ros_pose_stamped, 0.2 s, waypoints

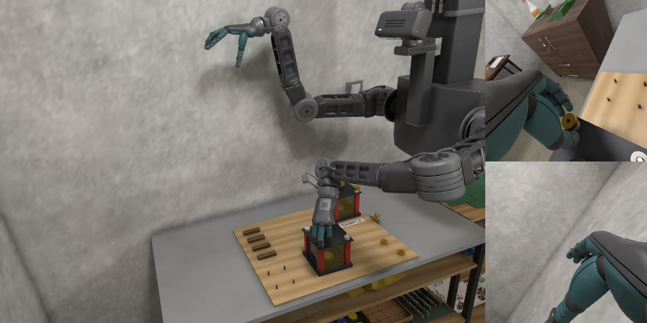R 666 -286 709, 59 -6 -80, 80 -7 59, 96, tips 15 -12 123, 21 106 124, 4 106 125, -13 107 122. L 515 76 148, 0 0 -100, -63 -77 0, 32, tips 15 -23 124, 24 -70 125, 7 -70 125, -10 -40 66. Base. Camera 970 881 830, -25 -88 -39, -94 31 -10
right_pose: {position: {x: 0.6660, y: -0.2860, z: 0.7091}, orientation: {x: 0.699, y: 0.643, z: 0.209, w: 0.232}}
right_gripper: {position: 0.0960}
right_thumb: {thumb_x: 0.0149, thumb_y: -0.0120, thumb_z: 0.1231}
right_index: {index_x: 0.0211, index_y: 0.1057, index_z: 0.1242}
right_middle: {middle_x: 0.0039, middle_y: 0.1063, middle_z: 0.1253}
right_ring: {ring_x: -0.0125, ring_y: 0.1067, ring_z: 0.1216}
left_pose: {position: {x: 0.5146, y: 0.0758, z: 0.1475}, orientation: {x: -0.942, y: 0.337, z: 0.001, w: 0.001}}
left_gripper: {position: 0.0319}
left_thumb: {thumb_x: 0.0149, thumb_y: -0.0232, thumb_z: 0.1243}
left_index: {index_x: 0.0241, index_y: -0.0702, index_z: 0.1250}
left_middle: {middle_x: 0.0067, middle_y: -0.0700, middle_z: 0.1248}
left_ring: {ring_x: -0.0098, ring_y: -0.0404, ring_z: 0.0660}
base: {forward: 0.0000, left: 0.0000, turn_left: 0.000}

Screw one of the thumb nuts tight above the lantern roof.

right_pose: {position: {x: 0.6661, y: -0.2861, z: 0.7092}, orientation: {x: 0.699, y: 0.643, z: 0.209, w: 0.232}}
left_pose: {position: {x: 0.5151, y: 0.0749, z: 0.1475}, orientation: {x: -0.940, y: 0.341, z: 0.003, w: 0.002}}
left_gripper: {position: 0.0194}
left_thumb: {thumb_x: 0.0149, thumb_y: -0.0305, thumb_z: 0.1244}
left_index: {index_x: 0.0242, index_y: -0.0634, index_z: 0.1251}
left_middle: {middle_x: 0.0067, middle_y: -0.0632, middle_z: 0.1249}
left_ring: {ring_x: -0.0098, ring_y: -0.0404, ring_z: 0.0661}
base: {forward: 0.0004, left: 0.0000, turn_left: 0.000}
